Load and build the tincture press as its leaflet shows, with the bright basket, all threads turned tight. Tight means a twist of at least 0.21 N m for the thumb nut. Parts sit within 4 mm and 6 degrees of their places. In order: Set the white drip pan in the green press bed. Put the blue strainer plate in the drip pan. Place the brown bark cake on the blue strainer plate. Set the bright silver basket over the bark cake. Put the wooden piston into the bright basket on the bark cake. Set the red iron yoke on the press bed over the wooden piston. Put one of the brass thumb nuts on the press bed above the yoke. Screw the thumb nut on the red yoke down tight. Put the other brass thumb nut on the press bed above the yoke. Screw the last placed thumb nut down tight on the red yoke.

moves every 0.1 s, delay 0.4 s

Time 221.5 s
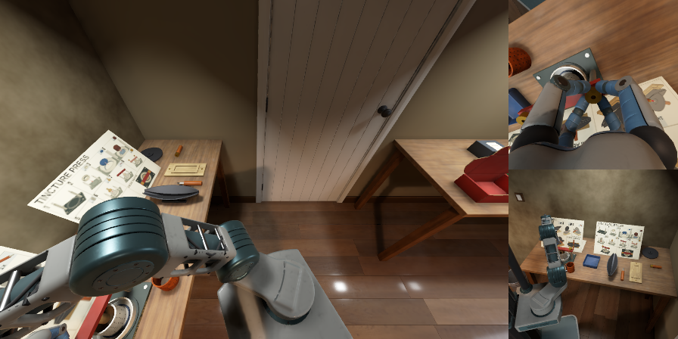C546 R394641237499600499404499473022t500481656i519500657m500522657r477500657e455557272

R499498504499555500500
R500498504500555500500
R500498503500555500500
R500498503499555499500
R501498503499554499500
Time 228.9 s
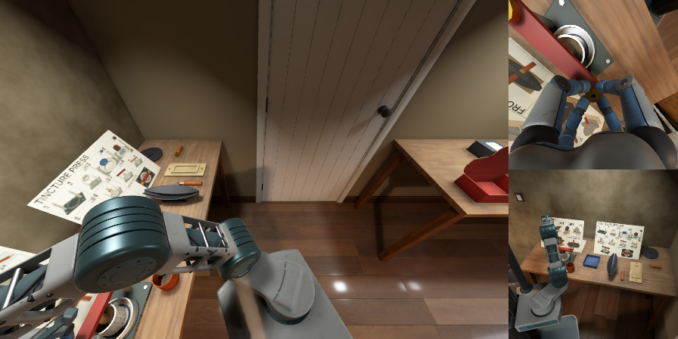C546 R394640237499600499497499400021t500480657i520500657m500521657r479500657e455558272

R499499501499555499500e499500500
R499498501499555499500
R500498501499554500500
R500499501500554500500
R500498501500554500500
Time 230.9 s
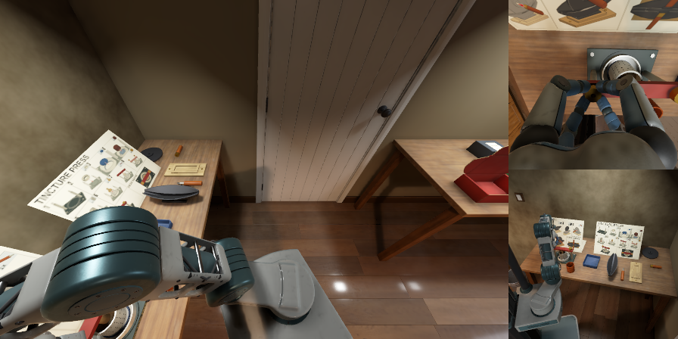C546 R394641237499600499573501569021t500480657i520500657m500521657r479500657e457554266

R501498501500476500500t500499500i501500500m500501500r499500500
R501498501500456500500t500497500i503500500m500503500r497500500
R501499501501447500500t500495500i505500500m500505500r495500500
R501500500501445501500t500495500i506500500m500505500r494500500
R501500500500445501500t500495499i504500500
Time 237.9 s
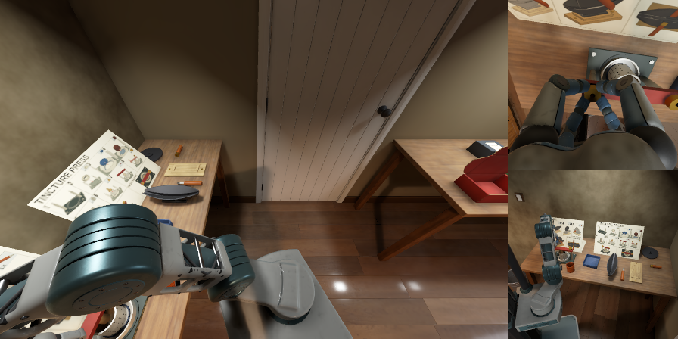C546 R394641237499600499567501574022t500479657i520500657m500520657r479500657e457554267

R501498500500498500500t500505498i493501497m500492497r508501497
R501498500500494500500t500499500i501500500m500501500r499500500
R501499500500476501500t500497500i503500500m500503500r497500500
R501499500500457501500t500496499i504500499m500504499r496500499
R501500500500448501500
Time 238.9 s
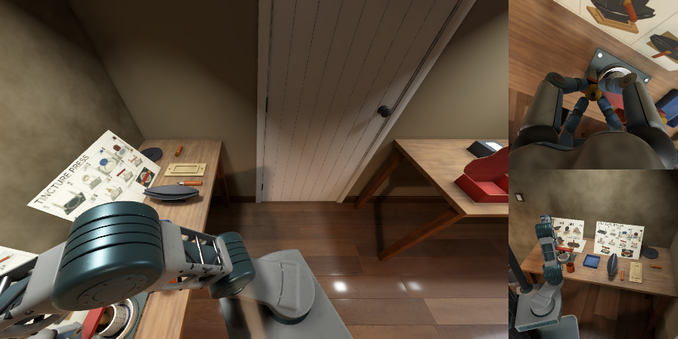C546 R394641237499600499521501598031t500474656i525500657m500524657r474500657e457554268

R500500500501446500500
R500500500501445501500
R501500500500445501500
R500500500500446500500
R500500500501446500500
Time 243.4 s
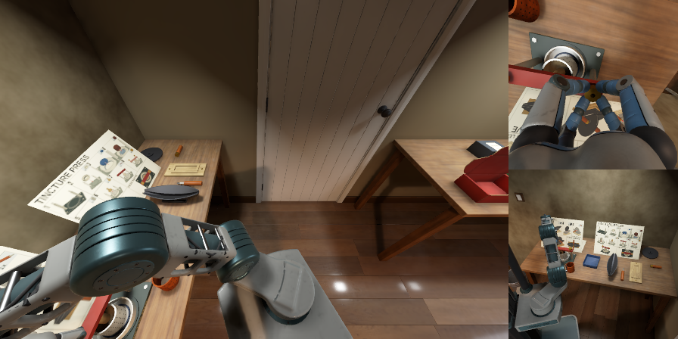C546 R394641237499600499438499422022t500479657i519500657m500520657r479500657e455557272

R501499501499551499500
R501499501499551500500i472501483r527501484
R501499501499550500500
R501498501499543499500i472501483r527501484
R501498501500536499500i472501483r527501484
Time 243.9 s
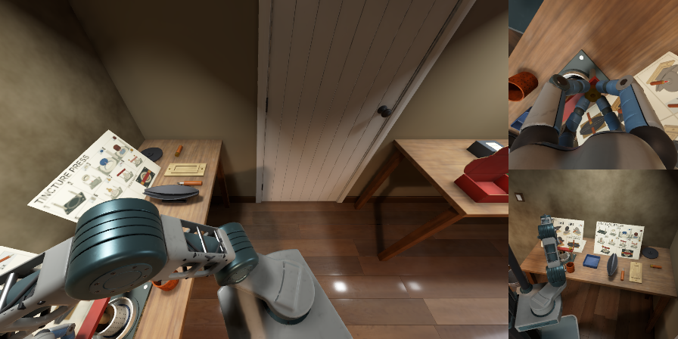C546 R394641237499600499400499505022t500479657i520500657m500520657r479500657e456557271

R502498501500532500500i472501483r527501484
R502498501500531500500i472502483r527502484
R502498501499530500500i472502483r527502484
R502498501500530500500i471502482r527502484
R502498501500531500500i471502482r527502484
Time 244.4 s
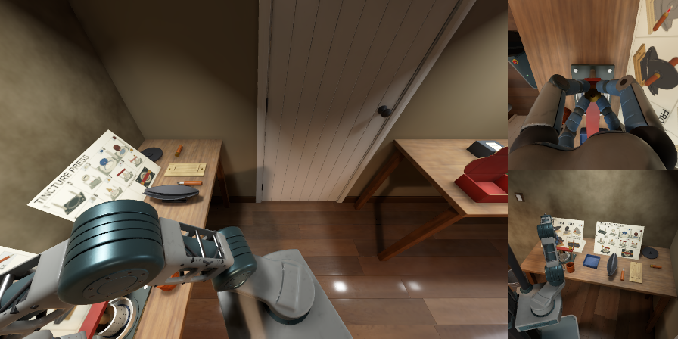C546 R394641237499600499433500574022t500479657i520500657m500520657r479500657e456556269

R502498501500531500500i471502483r527502484
R502498501499531500500i471502483r527502484
R502498500499530499500i471502482r527502484
R501498500500523499500i471502482m500473484r527502484
R501499500500497500500i471502482m500474484r527502484
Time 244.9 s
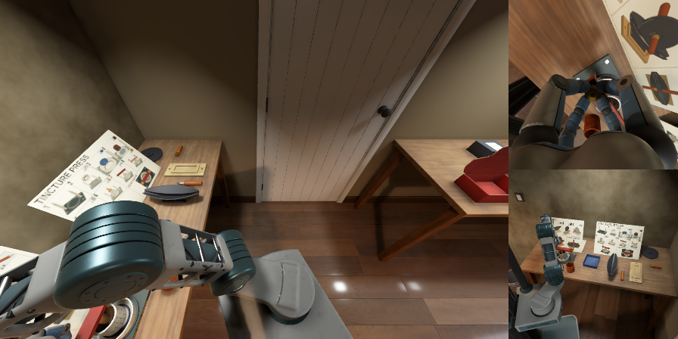C546 R394641237499600499483500599022t500479657i520500657m500520657r479500657e457555268

R501499500500489501500i471502482r527502484
Ri471502482r527502484
Ri471502482r527502484
Ri471503482m500473484r527503484
Rt500515493i476502487m500478488r522502488
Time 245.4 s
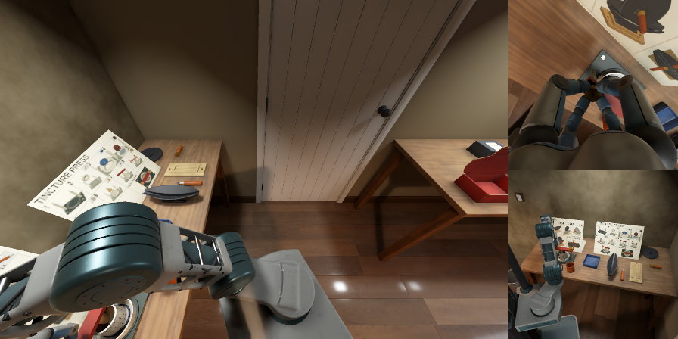C546 R394641237499600499508501600022t500479657i520500657m500520657r479500657e456555268

Rt500506498i491501496m500491496r509501496
Rt500499500i501500500m500501500r499500500
Rt500497500i503500500m500503500r497500500
Rt500495500i504500500m500505500r495500500
Rt500489500i512500500m500512500r489500500
Rt500491500r491500500
Ri508500500m500507500
hold
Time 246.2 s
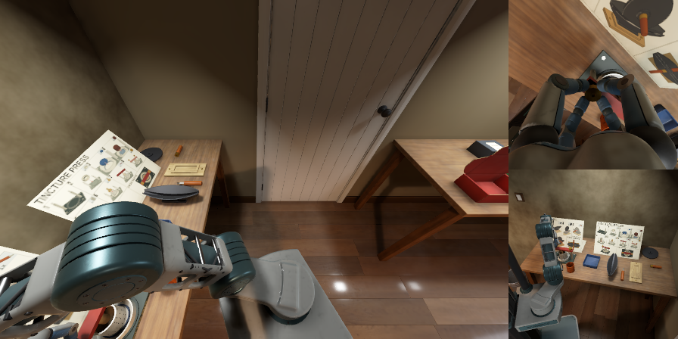C546 R394641237499600499507501600027t500476657i523500658m500523657r477500657e457555268

hold
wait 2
R500492500t500495501i505500500m500505501r495500501
R501482501
R503472503500498501500t500496500m500504500
R506468506500495502500
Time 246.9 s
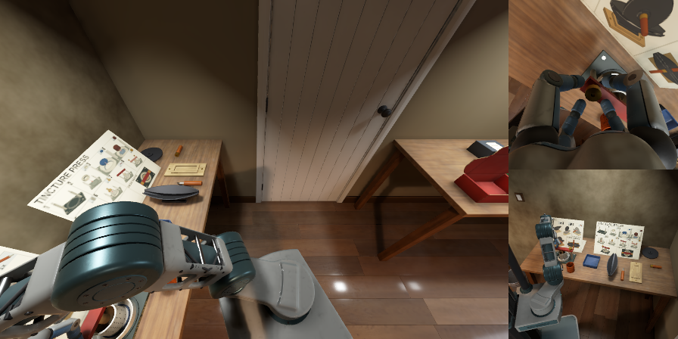C546 R394641237499600499507501600048t500467657i534500658m500533657r467500657e457555268

R512471510501491504500
R517477515502487505500r499500500
R520482518502485506500
R521484519502484507500
R522484520502483507500
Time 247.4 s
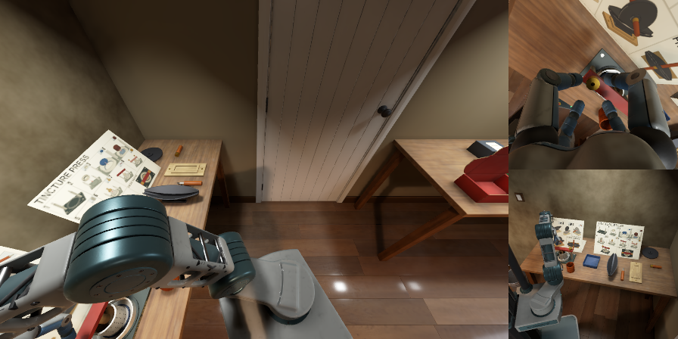C546 R395630238497600499504501600057t500462658i539500658m500538658r463500658e461553270

R522484520503483507500
R522485520503483507500
R522485519503484506500
R521485519502484506500
R519486518502485506500
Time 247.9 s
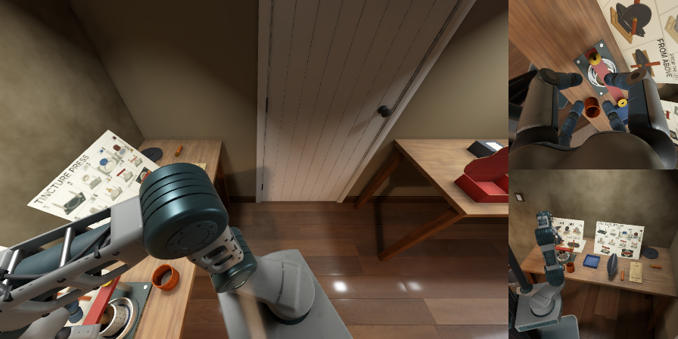C546 R405620247485599499476497597057t500462657i539500658m500538657r462500658e478548281

R516489514502488505500
R511492510501492503500
R505496505501496501500
hold
hold
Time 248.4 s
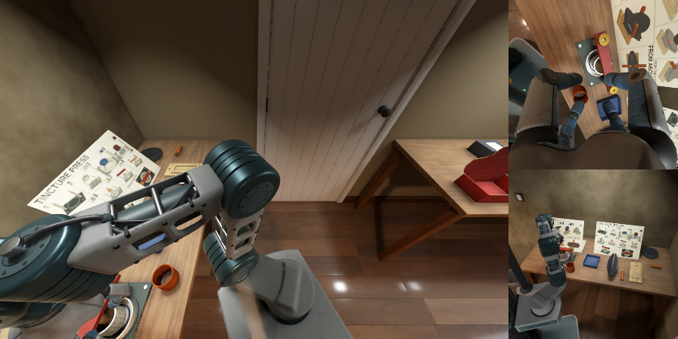C546 R416612257472596497449488585057t500462657i539500658m500538657r462500658e496549294

hold
hold
hold
hold
hold
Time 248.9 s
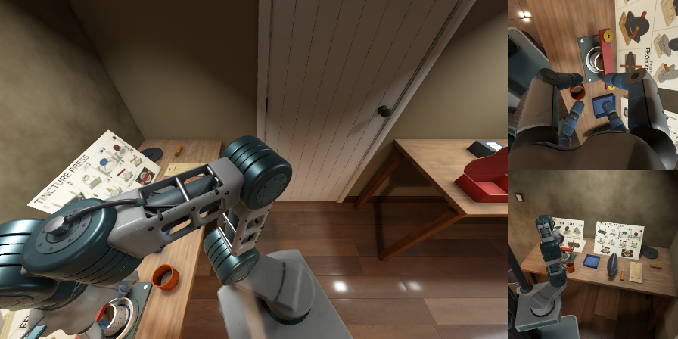C546 R419610260470595496443485581057t500462657i539500658m500538657r462500658e500550298

hold
hold
hold
hold
hold
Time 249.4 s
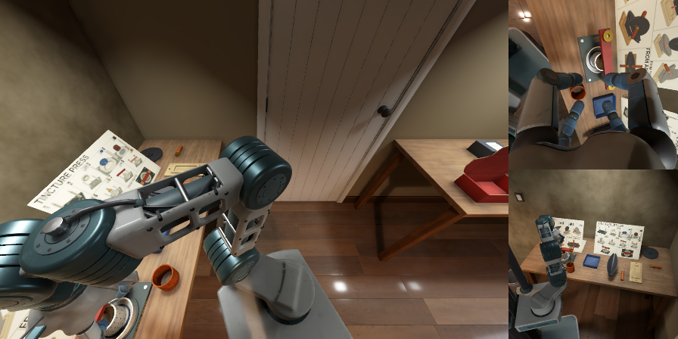C546 R418610260470595496443485581057t500462657i539500658m500538657r462500658e500550298

hold
hold
hold
hold
hold
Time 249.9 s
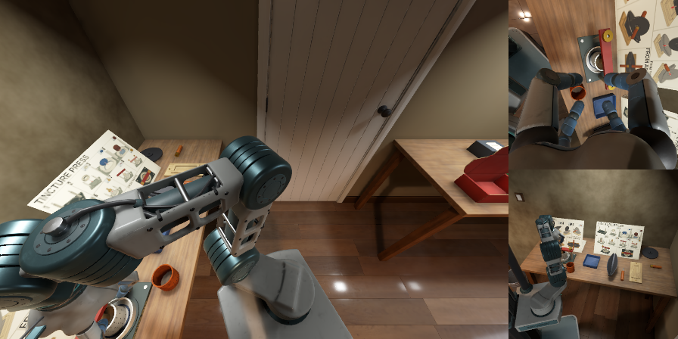C546 R418610260470595496443485581057t500462657i539500658m500538657r462500658e500550298

done
